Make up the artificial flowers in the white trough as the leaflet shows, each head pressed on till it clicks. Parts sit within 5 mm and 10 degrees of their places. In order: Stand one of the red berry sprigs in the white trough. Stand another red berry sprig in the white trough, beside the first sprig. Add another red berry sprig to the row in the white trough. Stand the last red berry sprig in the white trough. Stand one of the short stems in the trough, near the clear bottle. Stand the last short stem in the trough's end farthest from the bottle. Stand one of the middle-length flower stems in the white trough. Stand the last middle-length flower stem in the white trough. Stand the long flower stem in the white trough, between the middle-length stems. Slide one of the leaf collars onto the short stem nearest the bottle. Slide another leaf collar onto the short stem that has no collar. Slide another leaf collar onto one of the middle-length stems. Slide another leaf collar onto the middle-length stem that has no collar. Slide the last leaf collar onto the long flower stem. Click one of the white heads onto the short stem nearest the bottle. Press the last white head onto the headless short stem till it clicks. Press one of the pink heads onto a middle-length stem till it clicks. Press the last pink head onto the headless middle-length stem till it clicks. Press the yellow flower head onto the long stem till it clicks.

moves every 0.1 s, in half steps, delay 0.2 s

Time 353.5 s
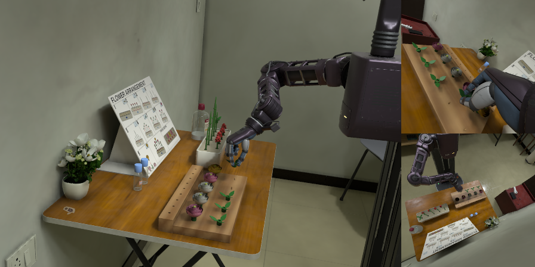C518 R538619568496599485403493478000t513529604i514547606m505537558r491535552l482533547e577562645

R466428588500496500500e566442548
R463434593
R461442596500496500500
R460452601
R458468604500496500500
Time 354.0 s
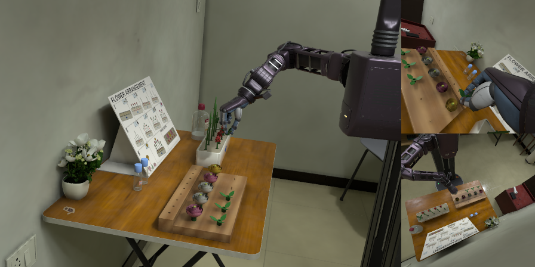C518 R531600588496599484403493475000t513529604i514547606m505537558r491535552l482533547e591546657

R457486606
R458512597500496500500
R462532587
R473546566
R484548542
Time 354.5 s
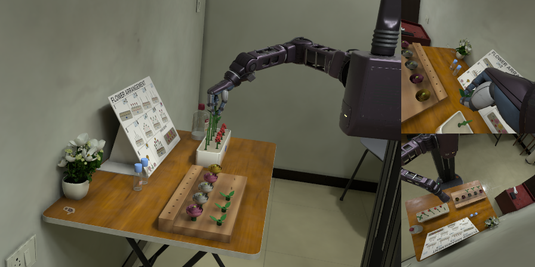C518 R521594613497599484404493473000t513529604i514547606m505537558r491535552l482533547e601543662

R492536519
R496520507
R500508500
hold
hold
